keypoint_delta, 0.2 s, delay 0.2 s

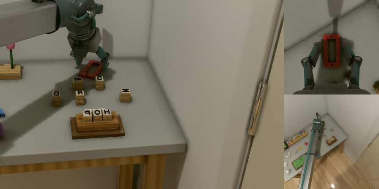R -93 578 1096, 14 87 48, 96 0 -28, 64. Camera 605, 4 52 85, 100 -7 0

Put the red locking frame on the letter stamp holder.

R500507501500501500500501500
